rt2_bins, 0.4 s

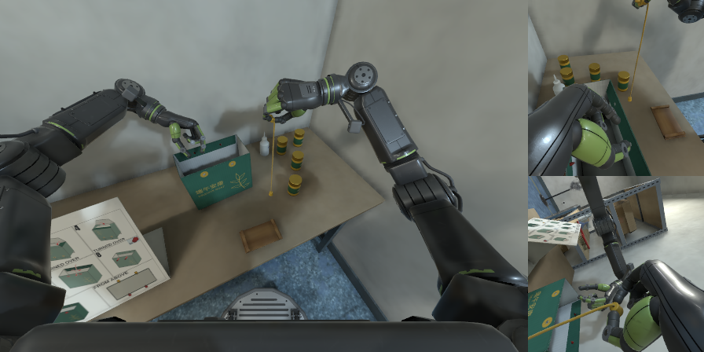R 511 -10 1151, 25 68 -69, -47 71 53, 5, tips 17 30 106, 19 55 108, 7 45 66, -10 42 59, -22 40 53. L 516 217 1037, -55 -29 -79, -47 88 1, 14, tips 15 -26 124, 16 -67 125, 6 -44 74, -10 -40 66, -22 -39 60. Base. Head 0 50. Camera 102 1 1412, 64 0 -77, 0 -100 0

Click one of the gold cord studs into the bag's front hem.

0 116 151 83 128 130 128 249 128 128 128 128 128 128 128 128 128 128 128 128 128 128 128 126 127 116 128 128 128 217 128 128 128 128 128 128 128 128 128 128 128 128 128 128 128 128 128 128 128 128
